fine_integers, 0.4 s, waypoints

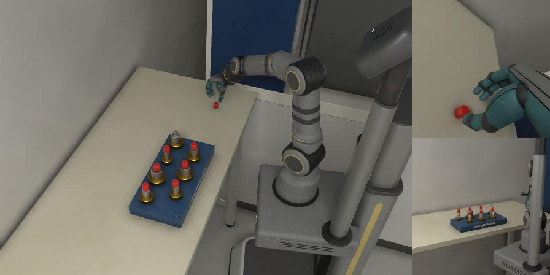R 355 -319 49, 0 0 -100, 74 -67 0, 31, tips 13 18 104, 20 61 105, 5 61 105. Base. Camera 254 1010 1118, 7 -72 -69, -99 -12 2
35533,-31879,4916,28675,12761,-51,3078,1261,1763,10435,2040,6101,10522,532,6101,10547,0,0,0

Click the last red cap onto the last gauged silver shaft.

35376,-31872,1650,28729,12791,46,3094,1276,1714,10439,2038,6107,10520,535,6111,10546,1,0,0
